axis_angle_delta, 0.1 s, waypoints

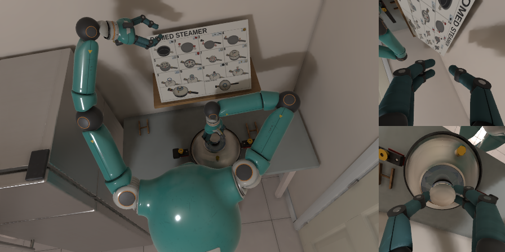R 313 -147 1026, -1 0 -100, -46 89 0, 42, tips 0 -30 145, 12 30 146, -12 30 147. L 482 16 1557, 33 -81 -48, 89 10 44, 26, tips 0 22 146, 12 -21 147, -12 -21 147. Base. Camera -318 -95 2178, 53 5 -85, -11 -99 -12

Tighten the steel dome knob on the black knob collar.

right position: 0.0 0.0 0.0; rotation: -0.01 0.00 -1.00 11.2; gripper: 2.8; thumb: 0.0 1.9 -0.5; index: 0.0 -1.5 -0.4; middle: 0.0 -1.5 -0.4
left position: 0.1 0.0 -0.1; gripper: 2.6; thumb: 0.0 0.0 0.0; index: 0.0 0.0 0.0; middle: 0.0 0.1 0.0
base: 0.0 0.0 0.0
